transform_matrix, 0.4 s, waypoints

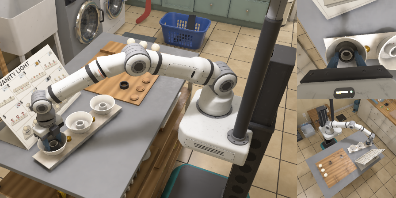R 611 467 72, 0 0 -100, -21 -98 0, 48. Base. Camera -62 1081 1015, 29 -71 -64, -92 -40 2
matrix: 0.978 -0.210 -0.002 0.611 -0.210 -0.978 -0.004 0.467 -0.002 0.004 -1.000 0.072; gripper: 0.048
base: 0.000 0.000 0.000

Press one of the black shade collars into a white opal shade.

matrix: 0.978 -0.210 -0.002 0.611 -0.210 -0.978 -0.003 0.467 -0.001 0.003 -1.000 0.067; gripper: 0.038
